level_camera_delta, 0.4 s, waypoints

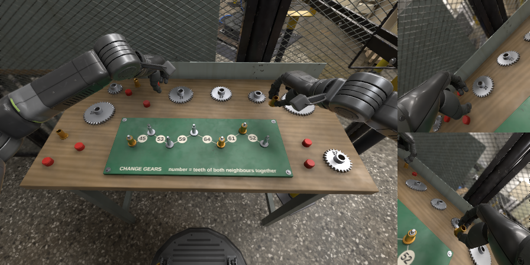R 234 383 401, -14 94 31, -22 -33 92, 10, tips 14 34 124, 24 59 125, 6 60 125, -10 43 56, -22 42 51. L -124 388 475, 2 99 17, -24 17 -96, 25, tips 15 -26 124, 24 -67 125, 7 -67 125, -10 -40 66, -21 -39 59. Base. Head 0 50. Camera 482, 0 81 59, 100 0 0

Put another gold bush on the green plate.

R479502421499481500490t502514495i499492497m500495498r500500500l500500500 L392511599511482497499t500500500i500500500m500500500l500499500 B500500500
